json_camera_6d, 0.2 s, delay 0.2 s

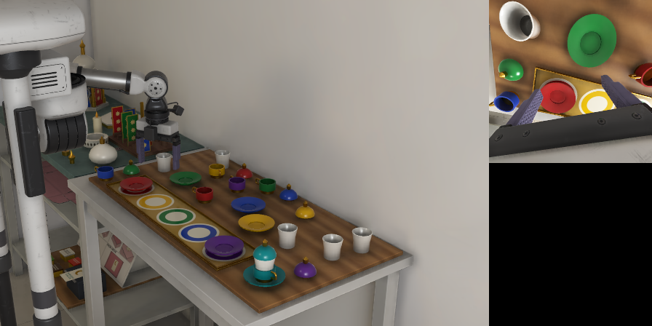R -243 -4 1930, -1 93 37, 90 17 -40, 104. Base. Camera 1555, 1 -93 -37
{"arm": {"position": [-0.243, -0.004, 1.930], "rotation": [0.431, -0.327, 0.841, 0.903, 0.167, -0.397], "gripper": 0.104}, "base": [0.000, 0.000, 0.000]}

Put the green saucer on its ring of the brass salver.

{"arm": {"position": [-0.176, -0.008, 1.956], "rotation": [0.546, -0.305, 0.781, 0.838, 0.207, -0.505], "gripper": 0.104}, "base": [0.000, 0.000, 0.000]}
